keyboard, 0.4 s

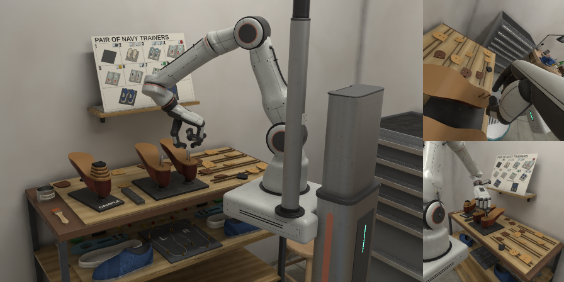R -86 547 1708, 0 100 1, 94 0 35, 4, tips 24 48 155, 25 85 157, 9 64 95, -15 60 85, -31 58 77. Base. Camera 717, 0 29 96, 100 0 0

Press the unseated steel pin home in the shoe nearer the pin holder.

> a64 r16 s44 q19 x1 middle 0 -1 5 ring 0 0 5 little 0 0 3
